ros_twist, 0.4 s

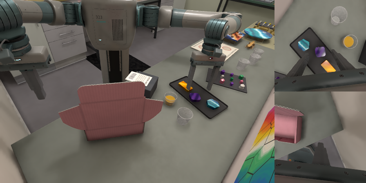R 647 -205 167, 0 0 -100, 13 -99 0, 0. L 518 428 80, 17 -1 -99, -5 -100 0, 88. Base. Camera 1047 75 550, -73 8 -68, 7 100 5

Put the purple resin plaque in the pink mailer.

right_twist: {linear: {x: 0.000, y: 0.000, z: 0.000}, angular: {x: 0.00, y: 0.00, z: 0.00}}
right_gripper: {position: 0.000}
left_twist: {linear: {x: -0.001, y: 0.000, z: -0.092}, angular: {x: 0.00, y: 0.00, z: -0.03}}
left_gripper: {position: 0.065}
cmd_vel: {linear: {x: 0.000, y: 0.000}, angular: {z: 0.000}}
